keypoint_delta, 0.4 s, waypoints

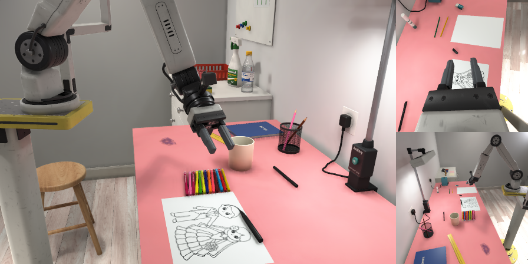R 47 258 624, 38 54 -75, -89 0 -45, 32. Camera 502, 0 35 94, 100 -1 0

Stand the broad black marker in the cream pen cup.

R579602572462552525456554540
